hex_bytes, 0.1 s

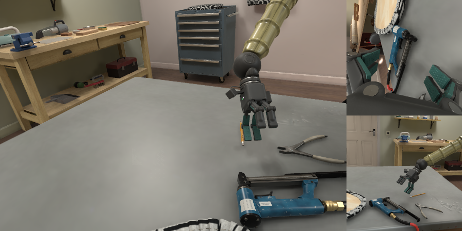R 214 374 539, -2 64 -77, -4 76 64, 112. Camera 481, -4 47 88, 100 9 0

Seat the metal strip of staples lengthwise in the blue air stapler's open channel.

done
